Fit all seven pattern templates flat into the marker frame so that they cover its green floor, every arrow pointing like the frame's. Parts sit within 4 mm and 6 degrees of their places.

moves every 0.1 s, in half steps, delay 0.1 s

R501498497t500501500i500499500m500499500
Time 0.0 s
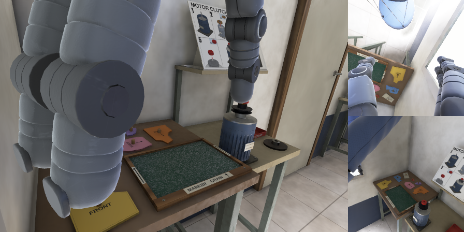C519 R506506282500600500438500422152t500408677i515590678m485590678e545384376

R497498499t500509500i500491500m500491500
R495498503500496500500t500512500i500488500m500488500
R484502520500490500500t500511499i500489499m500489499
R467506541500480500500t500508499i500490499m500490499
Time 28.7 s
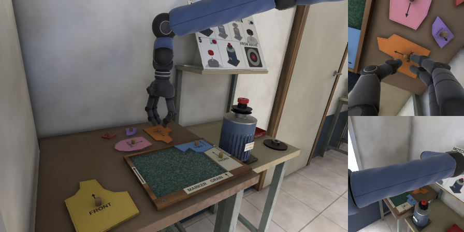C519 R492569434500600500419500559018t500479677i515520678m485520678e594443430

R502524496
R502528496t500504500i500497500m500496500
R501520497t500505500i500496500
R501510497t500505500m500496500
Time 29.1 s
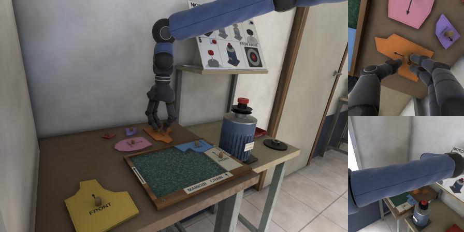C519 R493574433500600500419500559017t500480677i515519678m485519678e593446430

R501502497t500505500i500496500m500496500
Rt500505500i500496500m500496500
Rt500505500i500501500m500496500
Rt500505500i500501500m500495500
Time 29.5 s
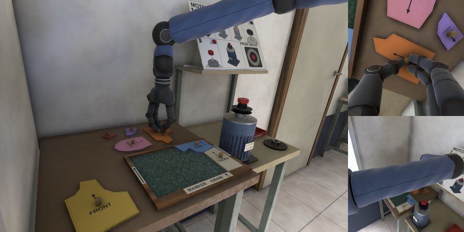C519 R493575433500600500419500559007t500486677i515516678m485514678e592447430

Rt500499500m500495500
Rt500499500m500495500
Rt500503499i500497499m500500499
Rt500506498i500495499m500499499
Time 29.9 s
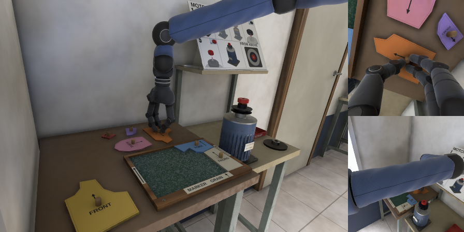C519 R493575433500600500419500559003t500487677i515517678m485508678e592447430

Rt500507498
R500498500
Rt500505498
R501496497i500495498
R501496497
R501492497
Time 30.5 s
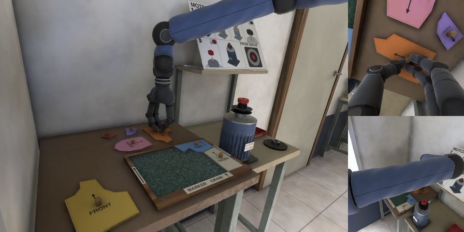C519 R493575433500600500419500559000t500489676i515517678m485508677e593447430

R501486497
R501474497
R501464497
R501460497e499480498
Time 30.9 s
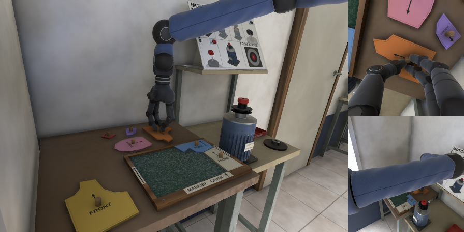C519 R493573434500600500419500559000t500490676i515517678m485508677e593446430

R501466497
R501478497
R501490497
hold
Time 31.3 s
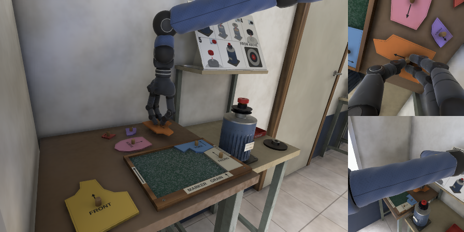C519 R493567433500600500419500559000t500490676i515517678m485508677e594442431

hold
R501490494500498500500
R503484491500492500500
R510480482500476500500
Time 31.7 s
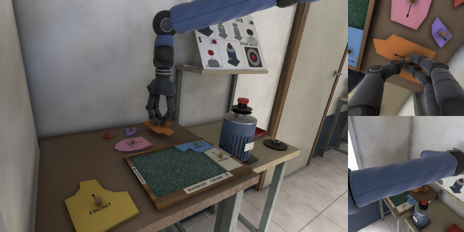C519 R493567433500600500419500558000t500490676i515517678m485508677e594441431

R516482470500460500500
R521486460500444500500e511482502
R528492451500432500500e507478500
R530496447499426498500e510476501
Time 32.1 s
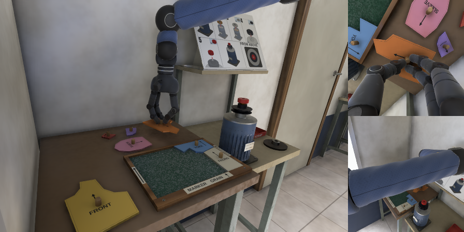C519 R496564428500600500406500534000t500490676i515517678m485508677e597438431

R529496445499424498500e507482500
R529496445499426498500e511486502
R530496447497426499500e510480501
R530498447497424499500
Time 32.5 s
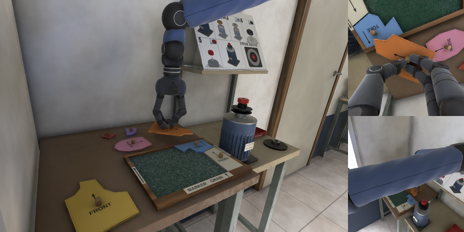C519 R502563417500600500402500480000t500490676i515517678m485508677e599432431

R527496446500426500500
R527496446500426500500
R530496447499426498500e501482497
R530496447499424498500e501480497
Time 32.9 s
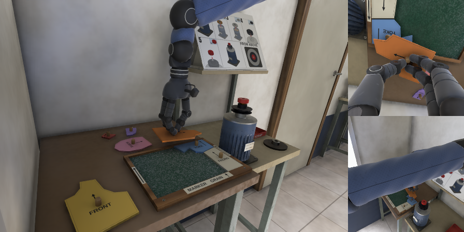C519 R508563406500600500427500432000t500490676i515517678m485508677e601428431

R529496445497424499500e501482497
R529498445497426499500e501484497
R530496447500426500500e501486497
R529496445500426500500e508508504
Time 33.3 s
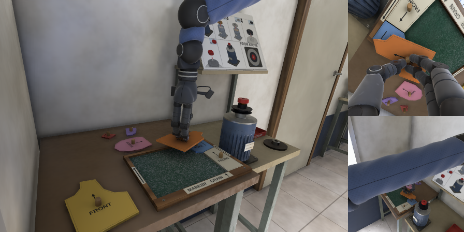C519 R514564395500600499475499403000t500490676i515517678m485508677e601423430

R529498445497426499500e509518506
R530500447497426499500e505512504
R528498448500426500500e500496500
R528500451500432500500i500493498m500499500e492492496
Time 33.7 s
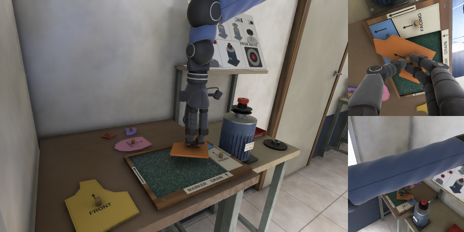C519 R521564384500600499529499404000t500490676i515517678m485508677e602424431

R524506456500440500500e499516503
R517514465497454499500e507544510
R512522475497468499500e504544509
R508524487500482500500e498528504
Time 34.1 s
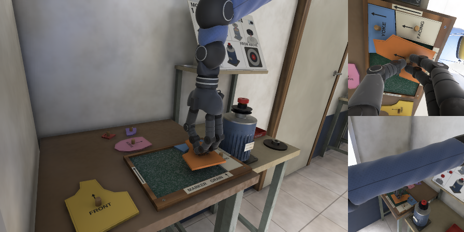C519 R526565375500600499567499426000t500490676i515517678m485507677e601426431

R503520491500492500500
R501514494
R499506498
hold
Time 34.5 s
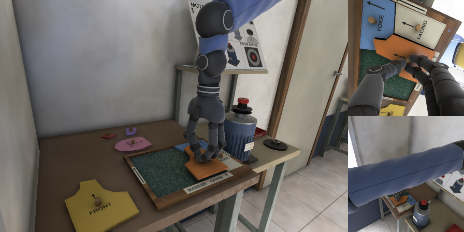C519 R526570374501600498573498432000t500490676i515517678m485507677e600430431

R501500497
R501498497
hold
hold
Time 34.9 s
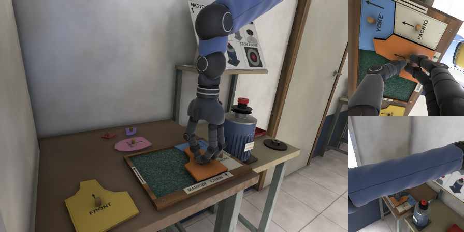C519 R526571374501600498573498432000t500490676i515517678m485507677e600431431

R502498499503500501500
R503500501
R503502498
R502504499
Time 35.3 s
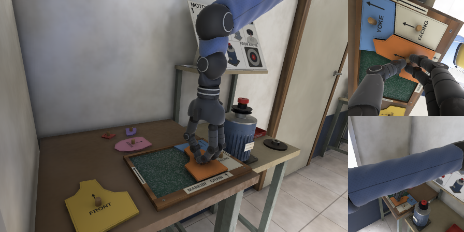C519 R527571374500600499573499432000t500490676i515517678m485507677e600431431

R502504499
R501504497
R501504497
R501502497
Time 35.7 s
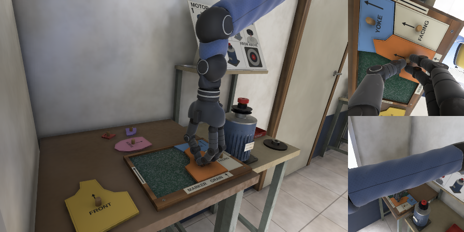C519 R527573374500600499573499432000t500490676i515517678m485507677e600432431

R502500496
hold
R502498496
hold
hold
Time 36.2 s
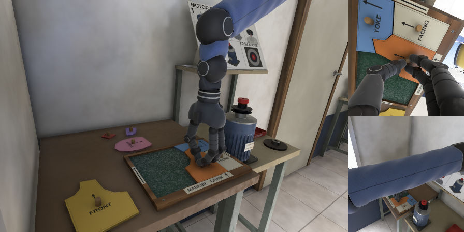C519 R527573374500600499573499432000t500489676i515517678m485507677e600433432

Rt500502499i500497499
R501498497t500501500i500501500
Rt500499500i500502500m500502500
R501498497t500497500i500503500m500503500
Rt500496500i500504500m500505500
Rt500493500i500504500m500508501
Ri500501500m500507501
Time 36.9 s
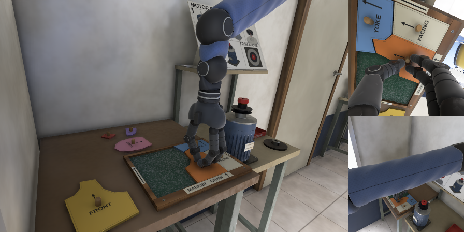C519 R527574374500600499573499432007t500486677i515521678m485510677e600433432

Ri500498500m500506501
Ri500496500
hold
hold
